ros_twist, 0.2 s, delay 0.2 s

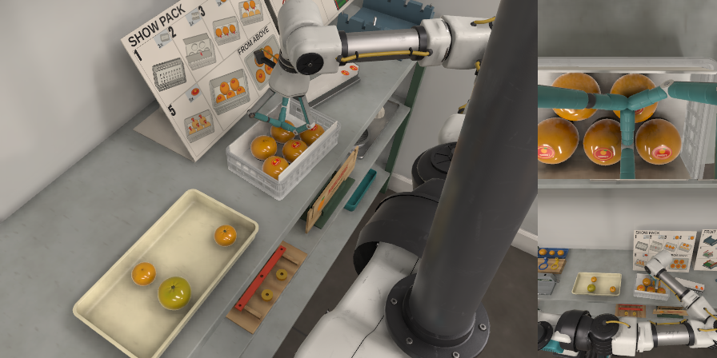R 471 -411 874, 14 -1 -99, -50 -86 -6, 0, tips 0 -5 167, 5 3 166, -5 3 167. Base. Camera 15 230 1628, 39 -52 -76, -79 -61 1

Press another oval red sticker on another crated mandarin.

twist: {linear: {x: 0.002, y: 0.000, z: -0.001}, angular: {x: 0.00, y: 0.00, z: 0.00}}
gripper: {position: 0.010}
thumb: {thumb_x: 0.000, thumb_y: 0.000, thumb_z: 0.000}
index: {index_x: 0.000, index_y: 0.000, index_z: 0.000}
middle: {middle_x: -0.007, middle_y: 0.003, middle_z: 0.005}
cmd_vel: {linear: {x: 0.000, y: 0.000}, angular: {z: 0.00}}
